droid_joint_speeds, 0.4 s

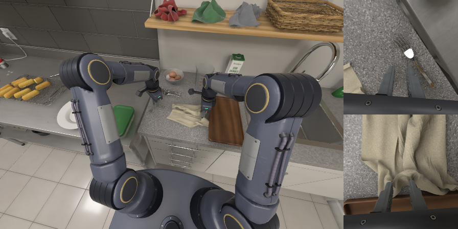R joints -34 45 -23 87 -4 57 108, 507 -75 59, 0 0 -100, 100 0 0, 27. L joints -3 38 -1 86 -23 58 -27, 530 216 46, 0 0 -100, 66 75 0, 20. Torso joints 540. Base. Head 11 54. Camera 46 15 635, 58 12 -81, 20 -98 0

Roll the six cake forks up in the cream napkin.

[-0.04, -0.10, -0.02, 0.18, -0.02, -0.08, 0.01, 0.75, -0.04, -0.05, 0.15, 0.17, -0.13, -0.03, -0.45, 0.79, 0.000, 0.000, 0.000, 0.000, 0.00, 0.00]
